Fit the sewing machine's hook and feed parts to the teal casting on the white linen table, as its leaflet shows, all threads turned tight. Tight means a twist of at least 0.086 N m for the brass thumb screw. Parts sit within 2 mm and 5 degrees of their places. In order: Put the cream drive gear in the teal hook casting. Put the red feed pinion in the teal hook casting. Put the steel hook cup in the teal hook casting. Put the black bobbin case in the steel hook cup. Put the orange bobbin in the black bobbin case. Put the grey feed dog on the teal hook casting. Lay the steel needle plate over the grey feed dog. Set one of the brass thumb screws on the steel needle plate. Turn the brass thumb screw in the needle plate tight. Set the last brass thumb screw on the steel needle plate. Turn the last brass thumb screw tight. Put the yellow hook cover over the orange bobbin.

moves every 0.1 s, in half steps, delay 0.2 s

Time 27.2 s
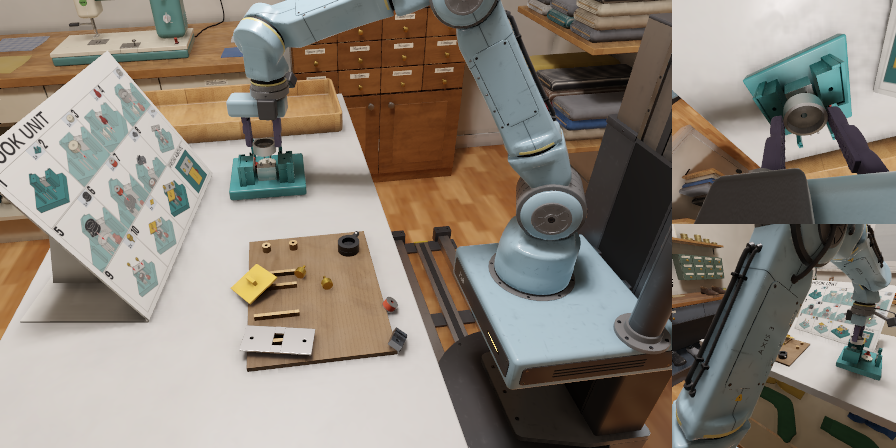C535 R463608478500600499400500509044e542538463

R498524516
R500516500
R500508500
R500502498
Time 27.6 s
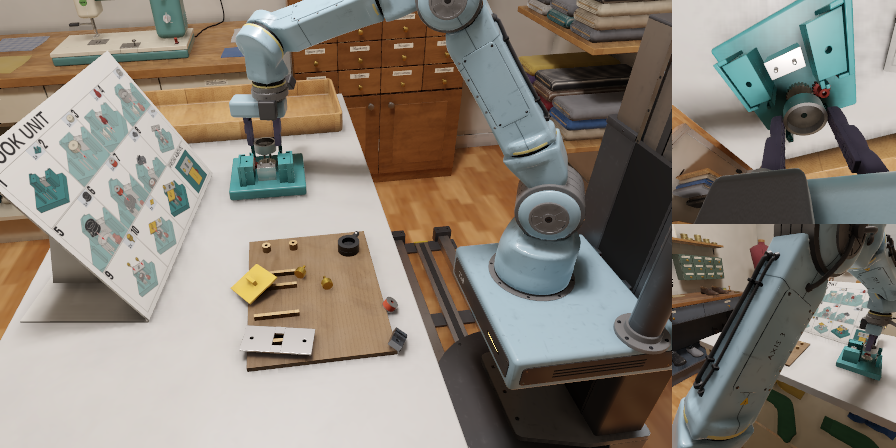C535 R462613485500600499400500509044e539540466

hold
hold
hold
R500502498
R502506498
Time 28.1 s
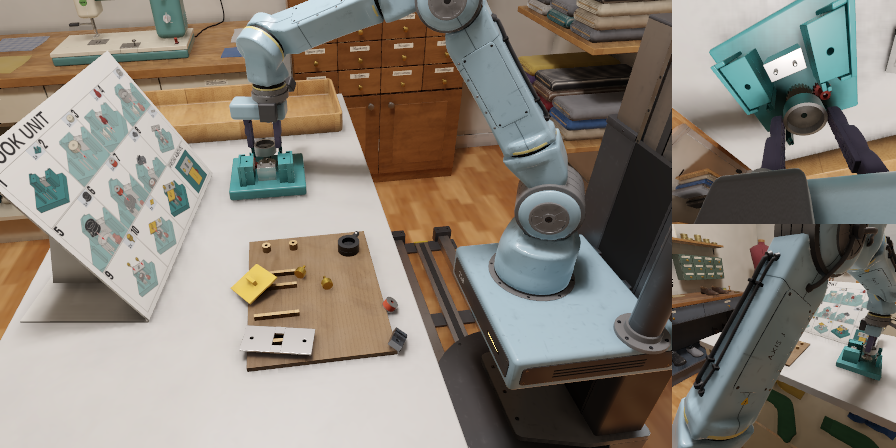C535 R462614485500600499400500509044e539540466

R502510498
R500514500
R500518500
R500518500
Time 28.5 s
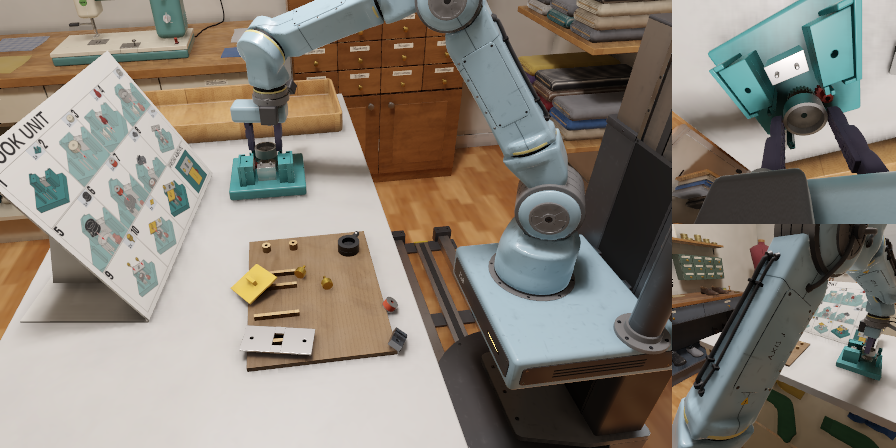C535 R463616485500600499400500509044e539540466

R500514500
R500512500
hold
hold
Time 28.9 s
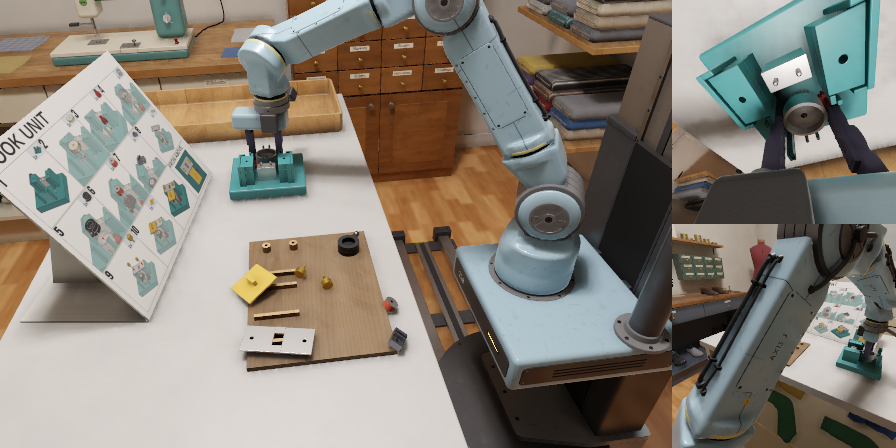C535 R463619485500600499400500509044e538541466

R500500500
hold
R500500500500500500504
hold
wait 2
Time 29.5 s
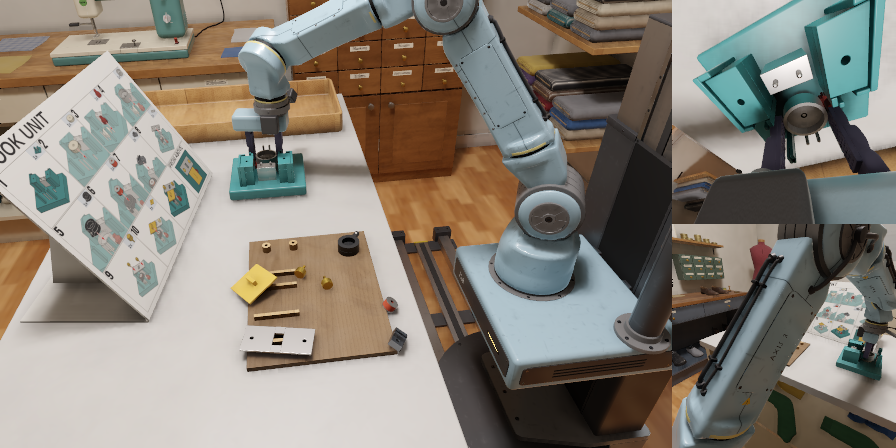C535 R463620485500600499400500509048e538541466

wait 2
R502496500
R502484500
R502470500
R502446496500502500500
R508430486500504500495
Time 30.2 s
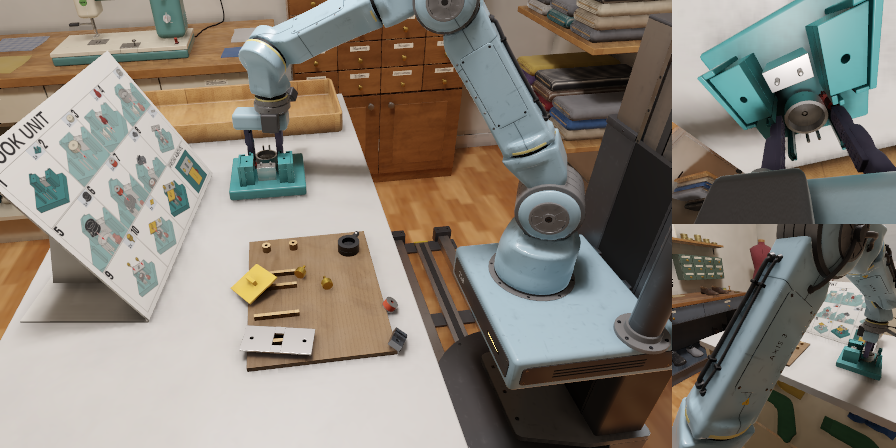C535 R463617485500600499400500509048e539540466

R527446453500512500500
R544474421500520500500
R553490405500522500500
R553498405500522498500
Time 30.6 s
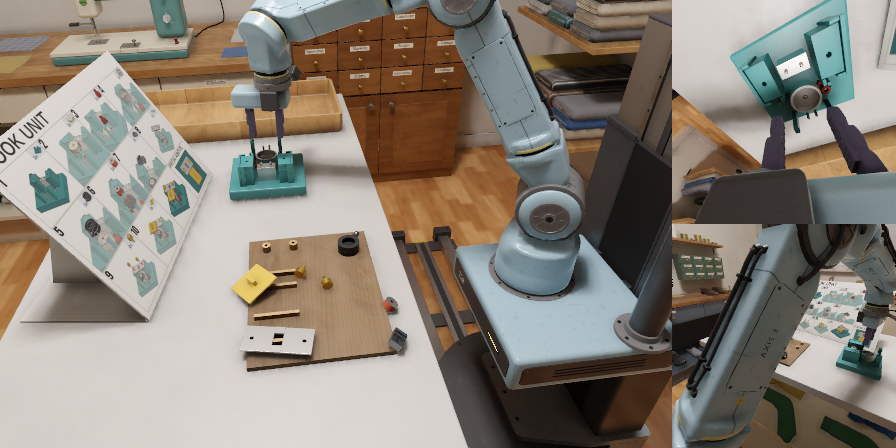C535 R467606477500600499401500516043e547535460

R551500405500522498500
R553500403500522500500
R553500403500522500500
R551500405500522500500
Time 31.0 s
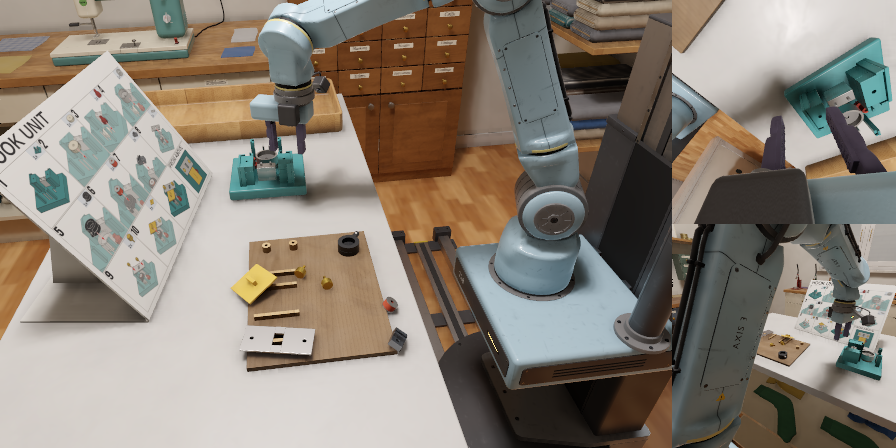C535 R479605456500600500405500532043e559529451

R553500403500522500500
R553502405500522500500
R550516407500522498500
R548532413500522498500
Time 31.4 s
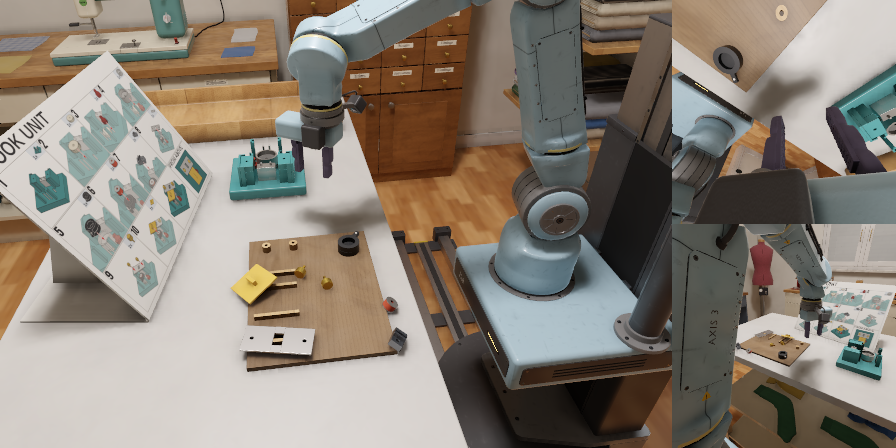C535 R490605434499600500412499548043e568527446

R536554433500520500500
R525568457498518500500
R511560478498512498500
R504538492500506500500
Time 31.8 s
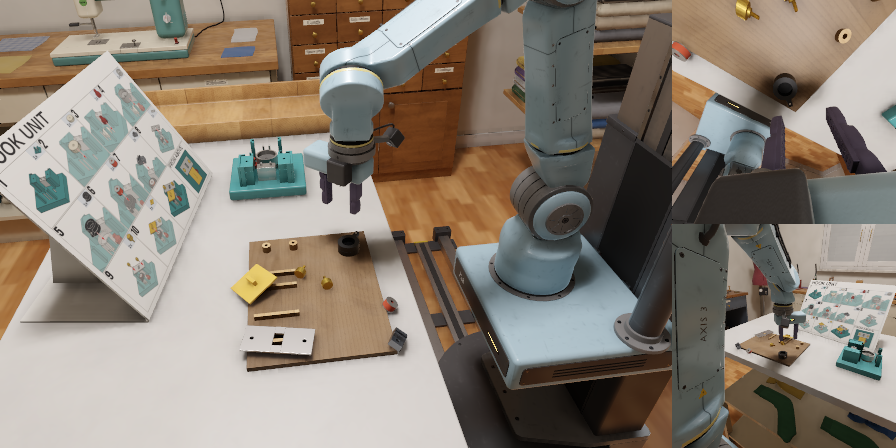C535 R500614417500600500421500561043e568527443

R500520500
hold
hold
hold
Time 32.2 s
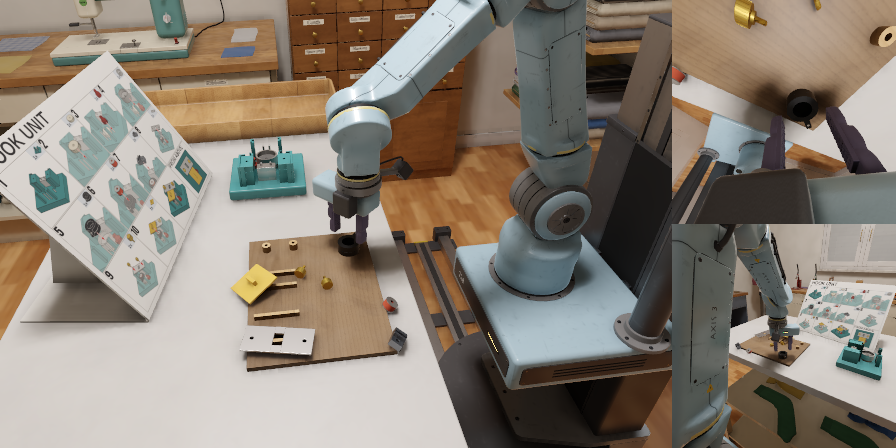C535 R501621416500600500424500565043e566528442

R498510500500502500500
R498520502
R498524502
R498520502
